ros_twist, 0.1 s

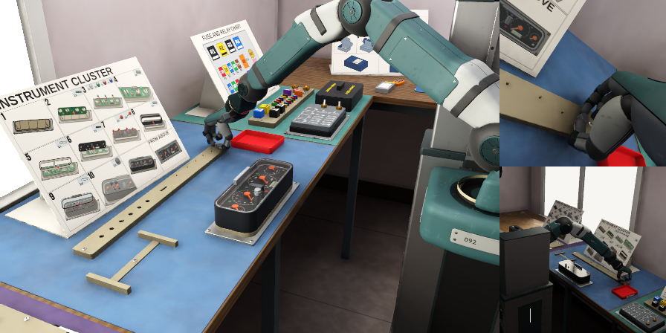R -164 -671 10, -2 -6 -100, -33 -94 7, 3, tips 18 33 105, 18 57 107, 6 44 73. Base. Camera 864 -96 514, -82 -38 -43, -42 91 -1

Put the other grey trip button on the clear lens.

twist: {linear: {x: 0.000, y: -0.001, z: 0.024}, angular: {x: 0.00, y: 0.00, z: 0.00}}
gripper: {position: 0.000}
thumb: {thumb_x: 0.000, thumb_y: 0.000, thumb_z: 0.000}
index: {index_x: 0.005, index_y: -0.013, index_z: -0.003}
middle: {middle_x: 0.000, middle_y: 0.001, middle_z: -0.013}
cmd_vel: {linear: {x: 0.000, y: 0.000}, angular: {z: 0.00}}
